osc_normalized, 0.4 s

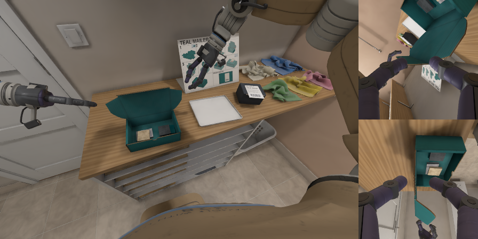R 503 -183 209, 1 53 -85, -100 3 0, 30, tips 0 -24 146, 0 23 147. L 463 173 218, 3 -89 -45, 74 33 -59, 30, tips 0 23 146, 0 -23 147. Base. Camera 100 -21 481, 63 -19 -76, -28 -96 0

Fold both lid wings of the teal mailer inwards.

[0.000, 0.000, 0.000, 0.000, 0.000, 0.000, 0.52, 0.000, 0.000, 0.000, 0.000, 0.000, 0.000, 0.080, 0.038, 0.003, 0.256, -0.246, -0.250, 0.52, 0.000, 0.000, 0.000, 0.000, 0.000, 0.000, 0.000, 0.000, 0.000]
